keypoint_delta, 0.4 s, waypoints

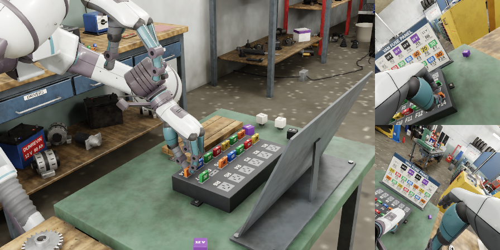R -124 255 851, 0 100 0, 81 0 -59, 119, tips 21 -14 152, 30 130 154, 6 130 155. L -24 551 946, 7 100 -6, -83 9 54, 0, tips 21 -50 152, 25 -71 154, 9 -56 79. Base. Camera 620, -2 42 91, 100 5 0

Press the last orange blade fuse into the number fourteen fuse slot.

R502501499500499500500500500 L503498499497500502497501502t507458477i509543476m500500500 B500500500
